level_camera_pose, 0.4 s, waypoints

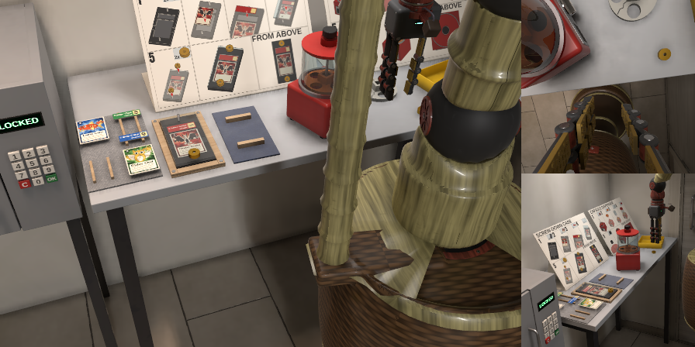R 284 635 1017, -3 100 -2, 97 3 24, 37. Camera 775, 0 65 76, 100 0 0
R571659504497600498597503524037

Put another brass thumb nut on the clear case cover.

R595676529500600499588501548037
